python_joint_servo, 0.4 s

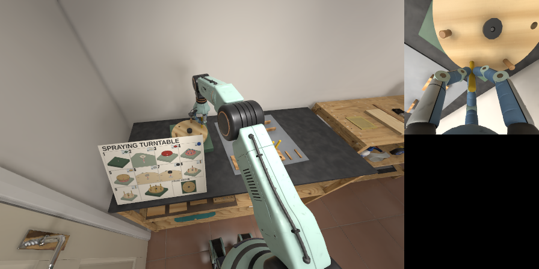R joints -10 53 44 -2 75 -3, 654 114 130, 0 -1 -100, 97 24 0, 6, tips 0 -9 146, 9 6 146, -11 6 145. Torso joints 274. Base. Camera 51 199 692, 66 -10 -74, -14 -99 0
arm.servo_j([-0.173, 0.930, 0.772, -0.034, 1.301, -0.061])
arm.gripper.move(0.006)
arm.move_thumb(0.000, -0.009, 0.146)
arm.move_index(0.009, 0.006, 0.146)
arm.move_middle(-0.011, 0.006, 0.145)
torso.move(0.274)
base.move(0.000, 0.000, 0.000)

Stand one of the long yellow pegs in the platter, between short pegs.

arm.servo_j([-0.173, 0.931, 0.779, -0.034, 1.291, -0.061])
arm.gripper.move(0.000)
arm.move_thumb(0.000, 0.005, 0.138)
arm.move_index(-0.010, -0.003, 0.133)
arm.move_middle(0.008, -0.004, 0.133)
